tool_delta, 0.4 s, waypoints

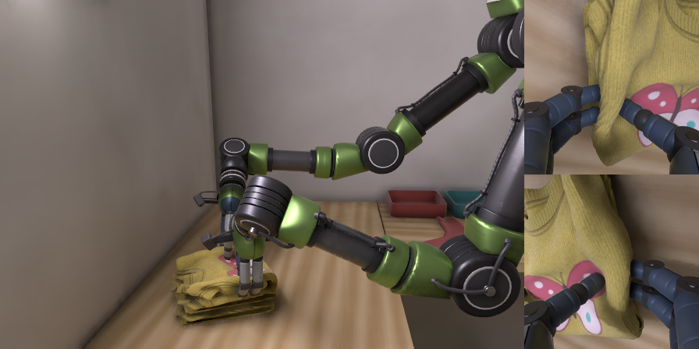R -88 400 968, -9 94 -33, -8 33 94, 14, tips 0 -15 142, 12 17 145, -12 16 145. L -47 402 823, -12 95 29, -24 -31 92, 12, tips 0 14 142, 12 -15 144, -12 -16 144. Base. Camera 467, -1 23 97, 100 3 0

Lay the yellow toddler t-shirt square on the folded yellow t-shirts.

R498493503515500502486t500513496i500489497m500489497 L500507503487500499488t500492499i500508499m500509499 B500500500
